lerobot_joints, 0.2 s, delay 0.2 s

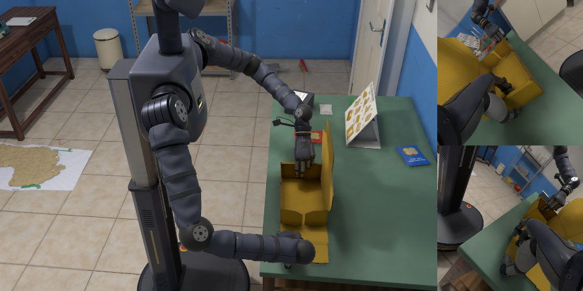R joints 21 43 -40 72 98 -78 -106, 403 -256 823, -4 16 -99, -28 95 17, 29, tips 17 16 107, 16 78 109, 6 44 75, -10 40 66, -22 39 60. L joints 45 43 -75 89 90 -46 -59, 459 123 869, 4 -2 -100, -3 100 -2, 35, tips 15 -22 125, 24 -72 125, 6 -72 126, -9 -39 65, -22 -40 60. Torso joints 840. Base. Camera 385 -1195 1987, -14 79 -60, 99 13 -6
{"right_j1.pos": 21.2, "right_j2.pos": 42.7, "right_j3.pos": -39.9, "right_j4.pos": 71.9, "right_j5.pos": 97.7, "right_j6.pos": -78.0, "right_j7.pos": -105.6, "right_grip.pos": 31, "right_thumb_x.pos": 16.8, "right_thumb_y.pos": 16.3, "right_thumb_z.pos": 107.1, "right_index_x.pos": 15.8, "right_index_y.pos": 77.7, "right_index_z.pos": 108.6, "right_middle_x.pos": 6.1, "right_middle_y.pos": 43.5, "right_middle_z.pos": 74.5, "right_ring_x.pos": -9.9, "right_ring_y.pos": 39.8, "right_ring_z.pos": 65.8, "right_little_x.pos": -21.7, "right_little_y.pos": 38.7, "right_little_z.pos": 59.7, "left_j1.pos": 45.0, "left_j2.pos": 42.8, "left_j3.pos": -75.4, "left_j4.pos": 88.9, "left_j5.pos": 89.8, "left_j6.pos": -46.2, "left_j7.pos": -59.1, "left_grip.pos": 37, "left_thumb_x.pos": 14.8, "left_thumb_y.pos": -21.9, "left_thumb_z.pos": 124.7, "left_index_x.pos": 23.7, "left_index_y.pos": -71.9, "left_index_z.pos": 125.4, "left_middle_x.pos": 6.1, "left_middle_y.pos": -72.0, "left_middle_z.pos": 125.5, "left_ring_x.pos": -9.5, "left_ring_y.pos": -39.3, "left_ring_z.pos": 64.9, "left_little_x.pos": -21.7, "left_little_y.pos": -39.5, "left_little_z.pos": 59.9, "t1.pos": 839.6, "forward.pos": 0.0, "left.pos": 0.0, "turn_left.pos": 0.0}

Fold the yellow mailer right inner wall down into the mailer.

{"right_j1.pos": 19.7, "right_j2.pos": 40.5, "right_j3.pos": -33.3, "right_j4.pos": 63.8, "right_j5.pos": 110.9, "right_j6.pos": -83.9, "right_j7.pos": -110.7, "right_grip.pos": 26, "right_thumb_x.pos": 14.3, "right_thumb_y.pos": 19.8, "right_thumb_z.pos": 105.4, "right_index_x.pos": 15.8, "right_index_y.pos": 77.0, "right_index_z.pos": 108.2, "right_middle_x.pos": 6.0, "right_middle_y.pos": 43.7, "right_middle_z.pos": 74.7, "right_ring_x.pos": -9.9, "right_ring_y.pos": 39.8, "right_ring_z.pos": 65.6, "right_little_x.pos": -21.5, "right_little_y.pos": 38.7, "right_little_z.pos": 59.7, "left_j1.pos": 44.7, "left_j2.pos": 40.9, "left_j3.pos": -75.7, "left_j4.pos": 84.9, "left_j5.pos": 91.8, "left_j6.pos": -47.8, "left_j7.pos": -61.4, "left_grip.pos": 37, "left_thumb_x.pos": 14.8, "left_thumb_y.pos": -22.0, "left_thumb_z.pos": 124.7, "left_index_x.pos": 23.9, "left_index_y.pos": -71.8, "left_index_z.pos": 125.6, "left_middle_x.pos": 6.0, "left_middle_y.pos": -72.1, "left_middle_z.pos": 125.5, "left_ring_x.pos": -11.4, "left_ring_y.pos": -43.3, "left_ring_z.pos": 76.9, "left_little_x.pos": -21.5, "left_little_y.pos": -39.5, "left_little_z.pos": 60.0, "t1.pos": 838.8, "forward.pos": 0.0, "left.pos": 0.0, "turn_left.pos": 0.0}
